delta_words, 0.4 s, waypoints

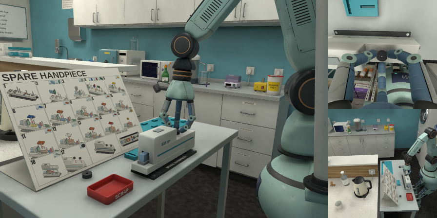R 50 232 783, -5 100 -7, 89 8 44, 26, tips 0 -22 146, 18 10 145, -18 9 145. Base. Camera 327, 1 22 98, 100 -4 0

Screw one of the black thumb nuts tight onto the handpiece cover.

R right 0 tipaway 3 ccw 48 tipleft 4 open 3t500499500i502501501m499502501 B500500500
